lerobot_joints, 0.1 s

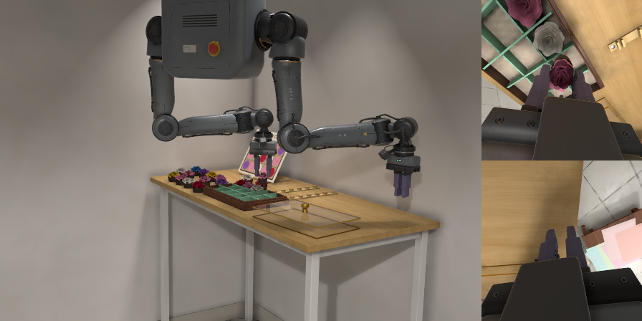R joints -6 2 54 102 30 -102 -68, 201 -591 887, 0 0 -100, -28 -96 0, 16. L joints -4 3 -51 105 -8 -100 77, 251 -50 883, 0 0 -100, 30 -95 0, 34. Torso joints 554. Base. Camera -1684 -1130 1299, 84 51 -16, 52 -85 1
{"right_j1.pos": -5.7, "right_j2.pos": 2.2, "right_j3.pos": 54.5, "right_j4.pos": 101.9, "right_j5.pos": 30.5, "right_j6.pos": -101.8, "right_j7.pos": -68.0, "right_grip.pos": 17, "left_j1.pos": -4.2, "left_j2.pos": 2.9, "left_j3.pos": -51.4, "left_j4.pos": 105.4, "left_j5.pos": -8.2, "left_j6.pos": -100.5, "left_j7.pos": 76.9, "left_grip.pos": 36, "t1.pos": 553.8, "forward.pos": 0.0, "left.pos": 0.0, "turn_left.pos": 0.0}

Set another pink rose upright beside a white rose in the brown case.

{"right_j1.pos": -5.6, "right_j2.pos": 2.2, "right_j3.pos": 54.5, "right_j4.pos": 101.9, "right_j5.pos": 30.5, "right_j6.pos": -101.9, "right_j7.pos": -68.1, "right_grip.pos": 17, "left_j1.pos": -3.0, "left_j2.pos": 1.8, "left_j3.pos": -53.6, "left_j4.pos": 103.7, "left_j5.pos": -7.7, "left_j6.pos": -100.5, "left_j7.pos": 78.6, "left_grip.pos": 33, "t1.pos": 553.8, "forward.pos": -0.1, "left.pos": -0.1, "turn_left.pos": 0.0}
